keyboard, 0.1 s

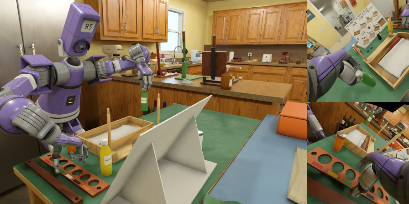R -285 391 622, 0 100 0, 62 0 79, 76, tips 15 1 124, 23 92 125, 6 92 125, -10 40 66. L -48 214 1094, 0 100 1, -60 -1 80, 12, tips 14 -34 124, 24 -61 125, 6 -60 125, -10 -43 56. Base. Camera 424, 0 26 97, 100 -1 0

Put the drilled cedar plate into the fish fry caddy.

R> f2 L> x12
